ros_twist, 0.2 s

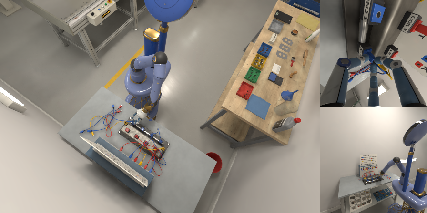R 434 234 94, 66 -26 -70, 66 -24 71, 12, tips 0 -21 147, 8 6 146, -9 6 146. Base. Camera 665 532 1315, -35 -15 -92, -54 84 7

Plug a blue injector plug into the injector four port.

twist: {linear: {x: -0.005, y: 0.000, z: -0.006}, angular: {x: 0.00, y: 0.00, z: 0.00}}
gripper: {position: 0.000}
thumb: {thumb_x: 0.000, thumb_y: 0.000, thumb_z: 0.000}
index: {index_x: 0.000, index_y: 0.000, index_z: 0.000}
middle: {middle_x: 0.000, middle_y: 0.000, middle_z: 0.000}
cmd_vel: {linear: {x: 0.000, y: 0.000}, angular: {z: 0.00}}
